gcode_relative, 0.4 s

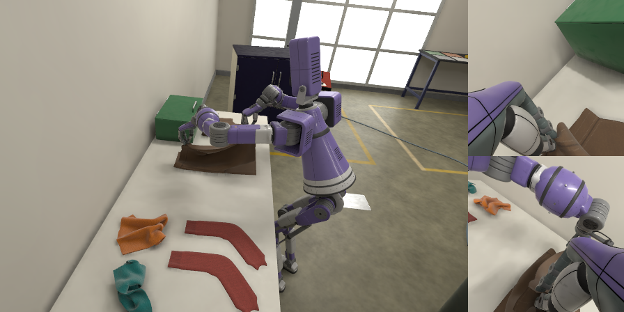R 343 96 257, -9 15 -98, 67 74 5, 0, tips 15 35 124, 22 49 125, 2 50 125, -12 47 121. L 631 275 130, -6 9 -99, -92 -39 2, 0, tips 14 -37 125, 21 -49 125, 6 -48 125, -12 -47 122. Base. Camera -390 1314 991, 46 -70 -54, -80 -60 9

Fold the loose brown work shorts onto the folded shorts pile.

T1 G91 G1 X-25.1 Y34.8 Z0.5 A0.1 B0.0 C-0.5 S0.0
T2 G91 G1 X-12.0 Y16.8 Z2.2
